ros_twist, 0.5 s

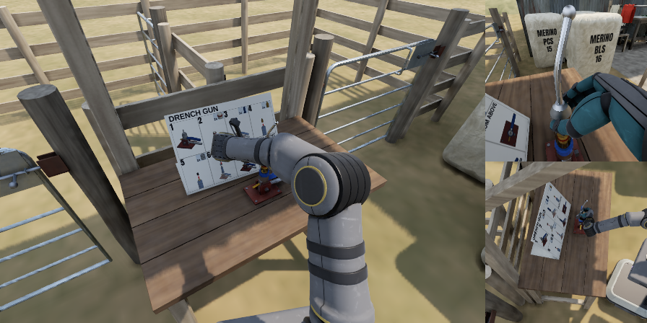R 598 -18 204, 69 -20 -69, -29 -96 -1, 23, tips 11 21 104, 18 55 105, 3 57 105. Base. Camera 23 148 710, 72 -11 -68, -15 -99 0

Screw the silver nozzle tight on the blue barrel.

twist: {linear: {x: 0.000, y: 0.000, z: -0.001}, angular: {x: -0.01, y: 0.00, z: -0.39}}
gripper: {position: 0.008}
thumb: {thumb_x: 0.000, thumb_y: 0.000, thumb_z: 0.000}
index: {index_x: 0.000, index_y: 0.000, index_z: 0.000}
middle: {middle_x: 0.000, middle_y: 0.000, middle_z: 0.000}
cmd_vel: {linear: {x: 0.000, y: 0.000}, angular: {z: 0.000}}
